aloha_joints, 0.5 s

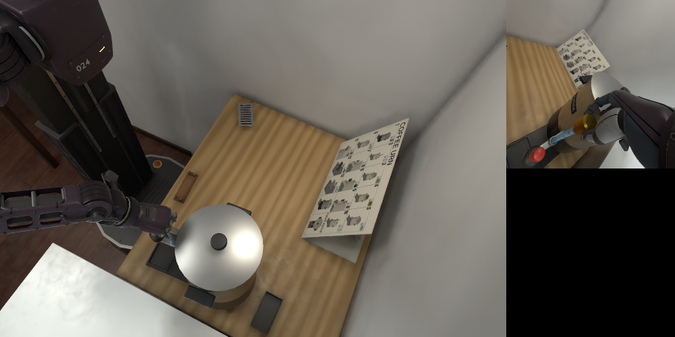R joints 92 69 -116 118 61 -35 29, 452 -208 331, 0 0 -100, 82 57 0, 8, tips 9 29 105, 21 61 106, 6 38 53, -8 36 47, -18 35 43. Torso joints 865. Base. Camera 748 -350 1152, -21 42 -88, 85 53 5
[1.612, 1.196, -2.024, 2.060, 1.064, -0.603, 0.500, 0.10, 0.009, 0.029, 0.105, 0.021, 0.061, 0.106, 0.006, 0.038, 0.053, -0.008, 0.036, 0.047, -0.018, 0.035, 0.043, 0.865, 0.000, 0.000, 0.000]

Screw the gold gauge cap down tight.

[1.584, 1.191, -1.993, 2.082, 0.972, -0.646, 0.643, 0.00, 0.023, 0.070, 0.082, 0.017, 0.031, 0.094, 0.006, 0.038, 0.053, -0.008, 0.035, 0.047, -0.018, 0.035, 0.042, 0.865, 0.000, 0.000, 0.000]
